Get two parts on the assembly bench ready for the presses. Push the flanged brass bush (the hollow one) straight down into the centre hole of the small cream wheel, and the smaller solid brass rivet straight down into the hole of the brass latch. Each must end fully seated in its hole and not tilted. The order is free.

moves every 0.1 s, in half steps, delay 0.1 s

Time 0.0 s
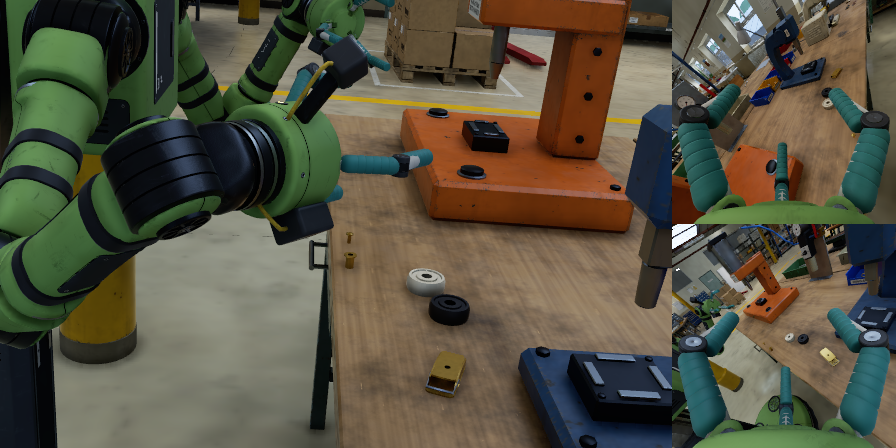C522 R510550418563507577578495437102e433588411 L518550564549507413413510451102e454606618

hold
R500502500 L500498500
Re499496504 L500490500e500490500
Re496492507 L500480500e500480500
Re495484512 L500470500e500468500
Re492480515 L500462500e498460501
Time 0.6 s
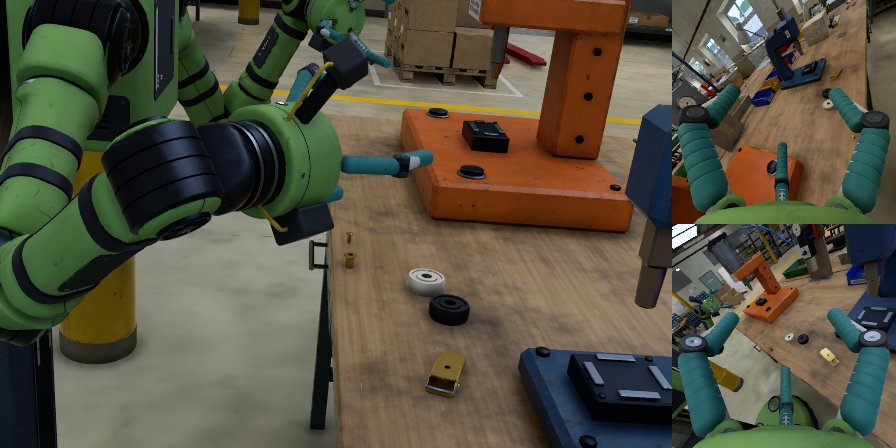C522 R510550418563507577578495437102e432587412 L518548564549507413413510451102e454603618

Re492476517 L500456500e498454499
Re491472519 L500452500e498452499
Re492472517 L500452500e499452498
R500500500e492474515 L500456500e499456498
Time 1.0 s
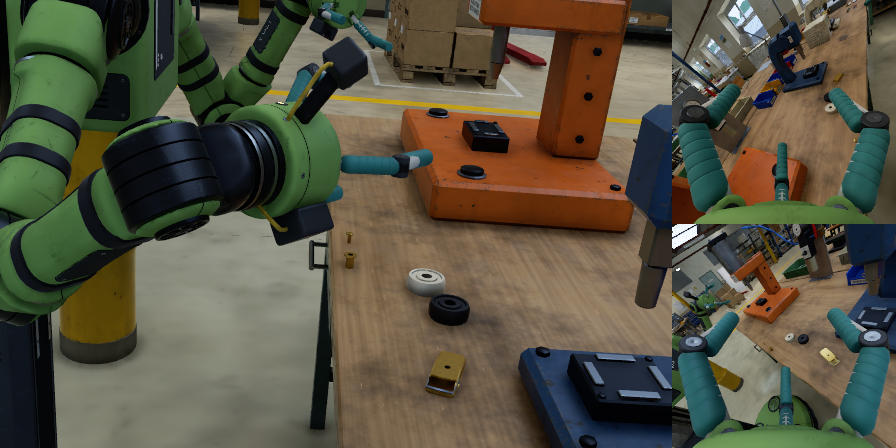C522 R510550418563507577578495437102e431583415 L518540564549507413413510451102e454596618

Re495478512 L500464500e500464500
L500472500e500474500
hold
hold
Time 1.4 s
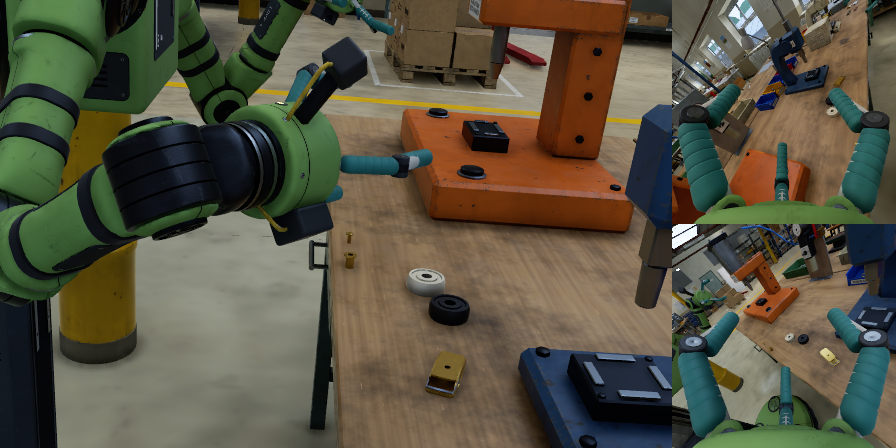C522 R510550418563507577578495437102e430580417 L518535564549507413413510451102e454591618

hold
hold
R503512526490500507495
R504524553478502517489
R508536579467502524500
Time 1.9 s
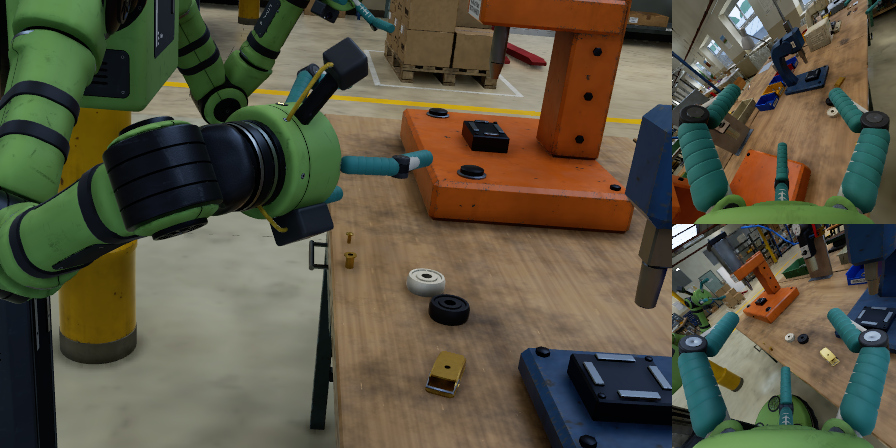C522 R510551420563510577578495437095e429580417 L518535564549507413413510451102e454591618

R509544591462504527495
R508548595458504528500
R509550597458504528494
R507550598458502528500
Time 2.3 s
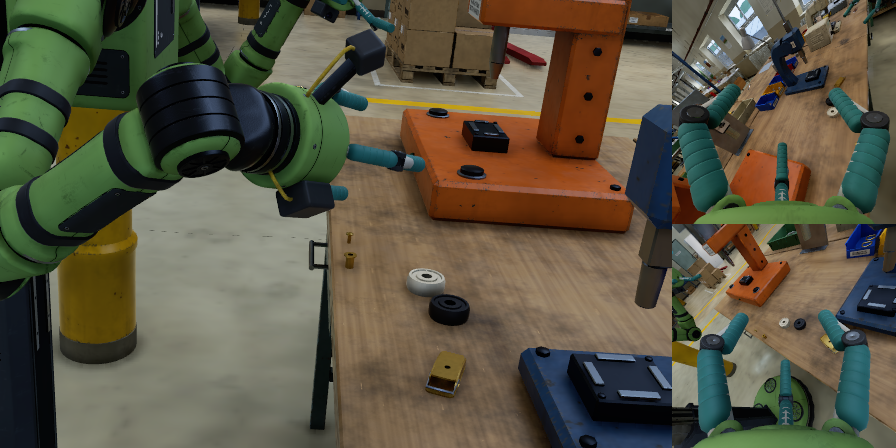C522 R512558434561535571577493437083e425578416 L518535564549507413413510451102e454591618

R507552598458502528494
R507552600456502529500
R509554599456504529494
R507556598456504529500
